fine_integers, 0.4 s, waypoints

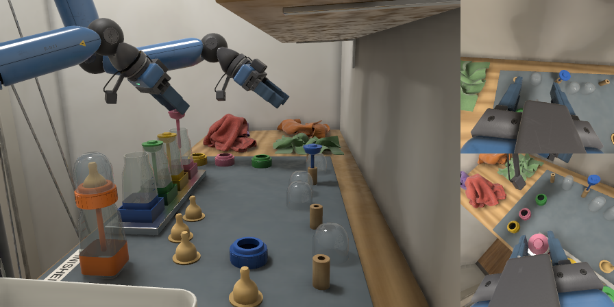R 408 127 199, 48 50 -72, 72 -69 0, 42. L 648 240 196, 78 -13 -62, -16 -99 0, 60. Base. Camera 700 -765 306, -18 95 -24, 98 17 -5
40850,12744,19922,-24576,-10431,-9925,4190,64815,23978,19615,27525,-2149,13421,5992,0,0,0

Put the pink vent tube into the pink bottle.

40802,12676,16465,-24575,-10432,-9927,5590,64816,23982,19620,27523,-2149,13423,5992,53,-42,5
